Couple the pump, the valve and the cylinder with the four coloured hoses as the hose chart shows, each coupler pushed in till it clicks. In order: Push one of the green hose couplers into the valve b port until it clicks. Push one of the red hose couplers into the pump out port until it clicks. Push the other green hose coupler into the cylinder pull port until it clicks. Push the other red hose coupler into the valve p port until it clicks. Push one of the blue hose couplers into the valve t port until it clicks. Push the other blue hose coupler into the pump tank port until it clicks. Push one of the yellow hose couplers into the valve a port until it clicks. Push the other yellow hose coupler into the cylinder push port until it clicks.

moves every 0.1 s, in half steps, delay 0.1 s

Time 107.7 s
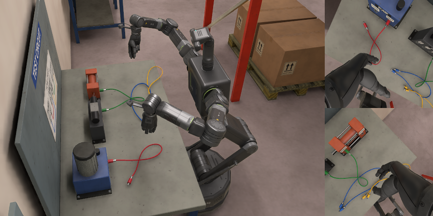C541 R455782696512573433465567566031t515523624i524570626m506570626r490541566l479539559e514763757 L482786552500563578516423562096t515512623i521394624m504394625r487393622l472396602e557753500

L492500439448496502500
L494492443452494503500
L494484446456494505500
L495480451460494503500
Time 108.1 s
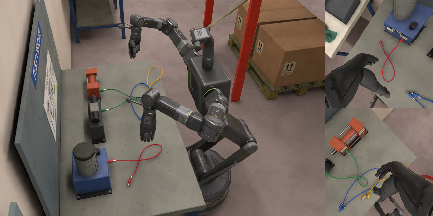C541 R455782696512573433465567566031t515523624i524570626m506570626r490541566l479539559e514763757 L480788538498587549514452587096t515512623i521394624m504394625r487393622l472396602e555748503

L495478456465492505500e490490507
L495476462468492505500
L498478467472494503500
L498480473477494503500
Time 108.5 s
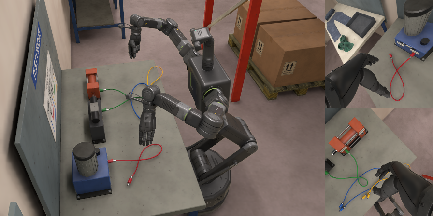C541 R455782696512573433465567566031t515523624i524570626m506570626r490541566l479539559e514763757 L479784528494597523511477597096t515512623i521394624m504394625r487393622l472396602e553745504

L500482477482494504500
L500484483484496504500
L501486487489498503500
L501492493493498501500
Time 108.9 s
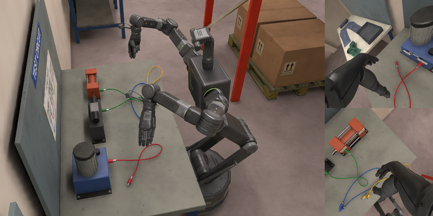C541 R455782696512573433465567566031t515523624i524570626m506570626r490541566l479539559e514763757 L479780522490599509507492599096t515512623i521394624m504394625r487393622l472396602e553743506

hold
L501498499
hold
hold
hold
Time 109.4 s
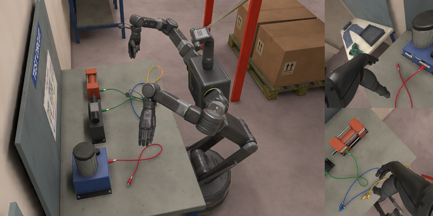C541 R455782696512573433465567566031t515523624i524570626m506570626r490541566l479539559e514763757 L478779521490599505506495600096t515512623i521394624m504394625r487393622l472396602e553743506

hold
hold
L501500499
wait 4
Li501500500r500511501l500502501
Li502500500m501500500r500542494l502524507
Lm502500500r502564467l506554496
Li502500500r503553447l507562468
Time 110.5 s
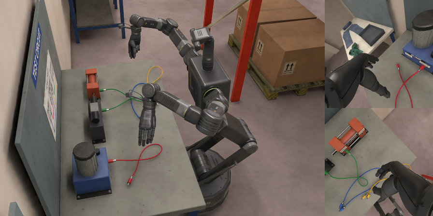C541 R455782696512573433465567566031t515523624i524570626m506570626r490541566l479539559e514763757 L479779521490599505506495600096t515512623i522395624m504394625r487421621l473409608e553743506

Lr502525453l504539454
Ll502513465
Ll501500485
Li500502501r500500497l501500493
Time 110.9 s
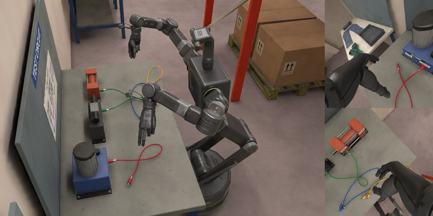C541 R455782696512573433465567566031t515523624i524570626m506570626r490541566l479539559e514763757 L479779521490599505506495600096t515512623i524395624m506394625r490460568l478461565e553743506

L499510496500494500500t500494501i500509501m500506500
L493526490499484501500t500489501i500514501m500512500e490494507
L487542485497472503500t500489501i500512500m500512500e480492512
L483548483497460503500t500488500i500510499m500512500
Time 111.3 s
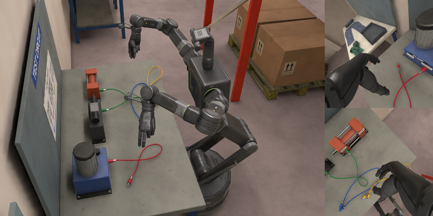C541 R455782696512573433465567566031t515523624i524570626m506570626r490541566l479539559e514763757 L477783520489599504499496600085t515504624i524406626m506402625r490460566l479461560e552742506

L481554482497452503500t500487500i500511500m500512500
L481554482496448504500t500487500i500512500m500512500
L483552483494446503500t500487500i500513500m500512500
L484550485494446503500t500489500i500512500m500512500
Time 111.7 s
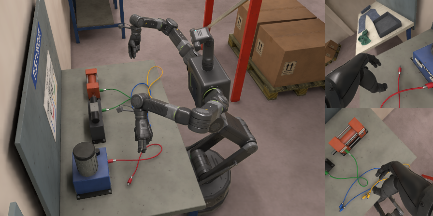C541 R455782696512573433465567566031t515523624i524570626m506570626r490541566l479539559e514763757 L473794516486599497464498593057t515490624i524420625m506417625r490460566l479461559e544743509

L484548485496446501500t500490500i500505500m500512500
L484548485496446501500t500492500i500505500m500505500
L484548485494446503500t500498500m500504500
L483550483493446501500t500497500
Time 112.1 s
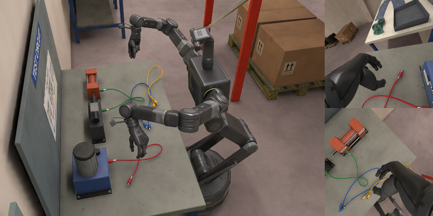C541 R455782696512573433465567566031t515523624i524570626m506570626r490541566l479539559e514763757 L469805512489599488430501572035t515478624i524429625m506428625r490460566l479461559e532748514

L481550482494450500500t500497499i500502499m500504499e449530529
L483548483497458500500t501489498i499505499m500506498r500499498l500499498
L486544486497466500500t500498500i500501500m500501500r500499500l500499500
L490538487497476500500t500494499i500503500m500502500r500499499l500500499
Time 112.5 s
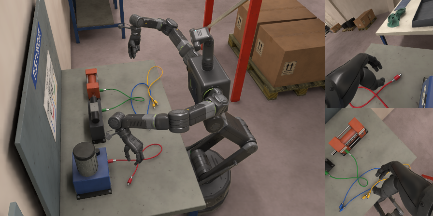C541 R455782696512573433465567566031t515523624i524570626m506570626r490541566l479539559e514763757 L465816509494598481410503543024t516472623i523433624m506433624r490460565l479461559e521754519

L493524490499486501500t499505501i500497501m501497501r500500501l500500501
hold
hold
hold
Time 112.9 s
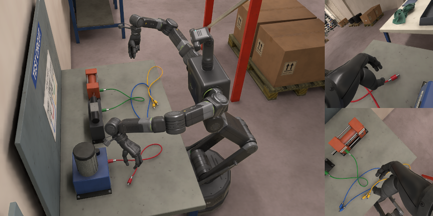C541 R455782696512573433465567566031t515523624i524570626m506570626r490541566l479539559e514763757 L464821507496598480406503535028t515474624i523431625m506431625r490460566l478461559e517759522

hold
L501498499500500500500
L501502499
L500520494500498500500
L497540489500496500500
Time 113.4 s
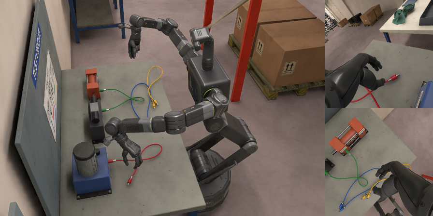C541 R455782696512573432465567566031t515523624i524570626m506570626r490541566l479539559e514763757 L464821507496598480406503535030t515476624i523431626m507430625r490460566l478460559e517759522

L494562486500494500500
L491572483499494501500
L493570485499496501500
L497562489
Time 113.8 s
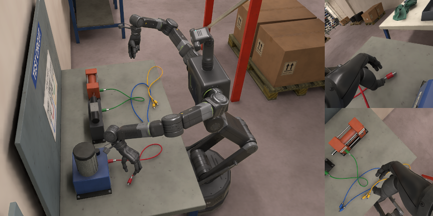C541 R455782696512573433465567566031t515523624i524570626m506570626r490541566l479539559e514763757 L462833504496598479405503531030t515476624i523431626m507430625r490460566l478460559e514767523

L500546492500498500500
L500530494
L500514497
hold
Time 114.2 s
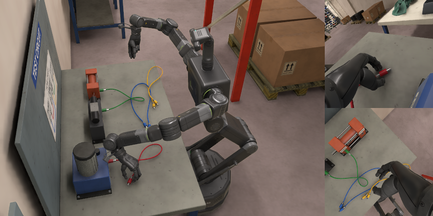C541 R455782696512573433465567566031t515523624i524570626m506570626r490541566l479539559e514763757 L462843503497598479405503530030t515476624i523431626m507430625r490460566l478460559e511773525

hold
Lt500500501i500501500
Lt500495500i500505500m499504500
hold
Lt500494500i500505500m500504500
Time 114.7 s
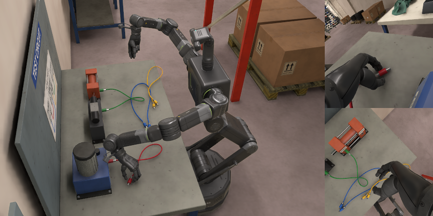C541 R455782696512573432465567566031t515523624i524570626m506570626r490541566l479539559e514763757 L461844503497598479405503530027t515474625i523433626m506432625r490460566l478460559e511774525

Lt500495500i500506500m500504501
L504500499t500496500m500504501
Lt500495500i500506500m500504501
Lt500500499i500501500m500505500
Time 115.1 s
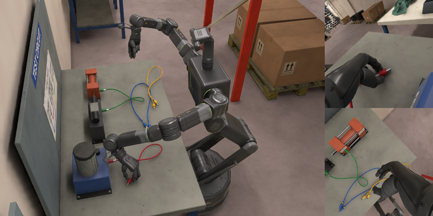C541 R455782696512573432465567566031t515523624i524570626m506570626r490541566l479539559e514763757 L462843502497598479405503530017t515469625i523439626m506436625r490460566l478460559e511774525

Lm500506500
Lm500506500
Lm500505500
Lt500501500m500503500
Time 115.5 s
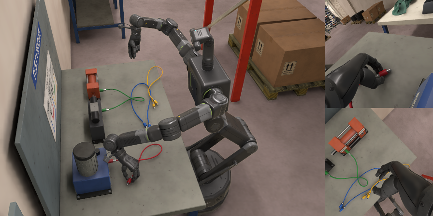C541 R455782696512573432465567566031t515523624i524570626m506570626r490541566l479539559e514763757 L462843502497598479405504530015t515470624i523439626m506442625r490460566l478460559e511774525

Lt501492498i500506498m500503498r500500499
Lt502483496i499509497m499506497r500500497l501500498
Lt502478493i498511496m499508496
Lr500500497l501499497
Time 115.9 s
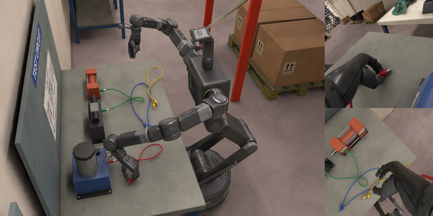C541 R455782696512573433465567566031t515523624i524570626m506570626r490541566l479539559e514763757 L462844502497598479405503530012t515469624i524441625m506443625r490460564l479460558e511774525

Lt502480493i498511496m500509496r500500497
L501502499499500499500l501500498
Lr500500497l500500498
L501502499500500497500
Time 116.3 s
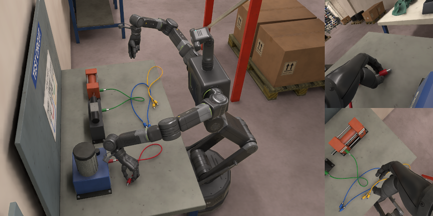C541 R455782696512573432465567566031t515523624i524570626m506570626r490541566l479539559e514763757 L461844502498598478405504530011t515468624i523441625m507443624r490460561l479460556e511774525

Lr500499497l500500498
hold
Lr500499497l500499498
hold
hold
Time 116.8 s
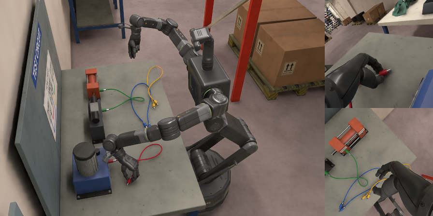C541 R455782696512573432465567566031t515523624i524570626m506570626r490541566l479539559e514763757 L461844502499598479405505530011t515468624i524441625m507443624r490459557l478459553e510774526

Lr500499499l500499498
hold
L501488499
L503466500
L501434504500504500500t501483495i499510497m499507497r499499500
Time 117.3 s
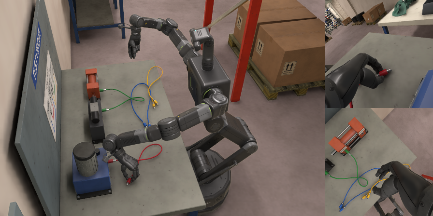C541 R455782696512573432465567566031t515523624i524570626m506570626r490541566l479539559e514763757 L461843502499598479405505530011t515468624i524441625m507443625r490458556l478458551e510774526

L504412513501512504500t501487496i499508497m499506497
L502412538503522508500
Re500500500 L499426566504528510500t501485495m499507497e524438493
L495452593506534508500t502483494i498509497m499508496e513448504
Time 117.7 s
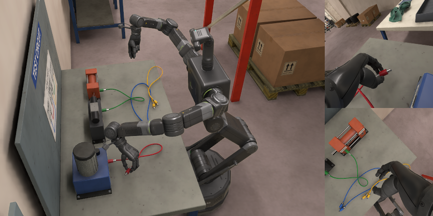C541 R455782696512573433465567566031t515523624i524570626m506570626r490541566l479539559e514763757 L461826508492598480409501541011t515468624i524441625m507443625r490457556l478458550e515763522

L494482606507536510500t502481494i498510497m499509496
L493500610509540511500t502480493i498511496
L494504609511542511500
L495506608513544510500
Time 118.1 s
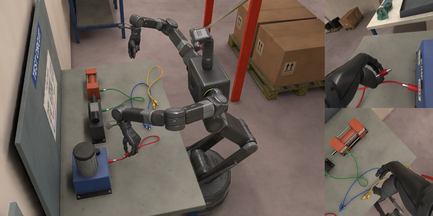C541 R455782696512573432465567566031t515523624i524570626m506570626r490541566l479539559e514763757 L459822528482598487421493561011t515468624i524441625m507443625r489457556l478458550e517755523

L494506609513544510500
L494506609513542510500
L493506610514542508500
L491508609514540506500t504480494m499511495
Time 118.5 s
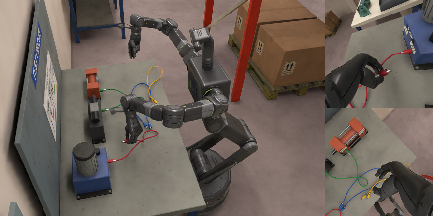C541 R455782696512573432465567566031t515523624i524570626m506570626r490541566l479539559e514763757 L456824555472596505448481584011t513468624i524442625m507442626r489457556l478458550e515754526

L491508606513536504500e475496537
L492506599511530506500
L495502588510524504500t506480493i498509497m498511494
L496502569507518501500
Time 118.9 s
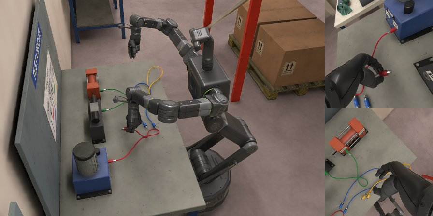C541 R455782696512573433465567566031t515523624i524570626m506570626r490541566l479539559e514763757 L454825576472594518470473591011t513468624i524442625m507442626r489457556l478458550e509754534

L496502552504512501500
L499502533504506501500
L502500513
hold
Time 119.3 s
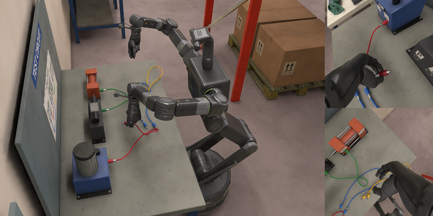C541 R455782696512573432465567566031t515523624i524570626m506570626r490541566l479539559e514763757 L453826588473593525479469593011t513468624i524442625m505442625r489457556l478458550e505755540

hold
hold
hold
L490504496500498500500
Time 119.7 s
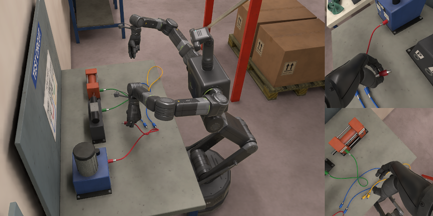C541 R455782696512573433465567566031t515523624i524570626m506570626r490541566l479539559e514763757 L453826588473593525479469593011t514468624i524442625m505442625r489457556l478458550e505755540

L477512492500494497500
L463518489501490496500
L453522488503488494500
L446524486503488494500t506483494m500510496
